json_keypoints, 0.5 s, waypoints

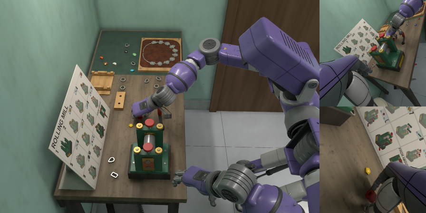R 665 -187 16, 11 -41 -90, 97 26 0, 18, tips 15 23 125, 15 70 126, 7 43 74, -10 40 66. L 448 310 273, 0 0 -100, -77 64 0, 96, tips 15 12 123, 21 -106 124, 4 -106 125, -13 -107 122. Base. Camera 539 722 1095, 2 -67 -74, -100 -3 -1
{"right": {"points": [652.2, -137.4, 124.5, 646.7, -191.9, 16.0, 683.6, -182.0, 15.9], "thumb": [15.1, 23.4, 124.7], "index": [15.4, 70.1, 125.8], "middle": [6.5, 43.2, 73.6], "ring": [-10.0, 39.8, 66.3]}, "left": {"points": [448.1, 310.3, 392.6, 403.4, 347.1, 272.5, 492.7, 273.1, 272.6], "thumb": [15.0, 12.0, 123.1], "index": [21.1, -105.7, 124.2], "middle": [4.0, -106.2, 125.3], "ring": [-12.5, -106.9, 121.5]}, "base": [0.0, 0.0, 0.000]}

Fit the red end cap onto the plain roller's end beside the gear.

{"right": {"points": [677.6, -231.3, 129.6, 647.7, -196.4, 17.1, 684.9, -186.3, 16.9], "thumb": [15.1, 23.2, 124.7], "index": [15.5, 70.3, 126.0], "middle": [6.5, 43.3, 73.8], "ring": [-10.0, 39.8, 65.5]}, "left": {"points": [448.4, 310.0, 392.2, 403.6, 346.9, 272.2, 492.9, 272.9, 272.2]}, "base": [0.3, 0.0, 0.000]}
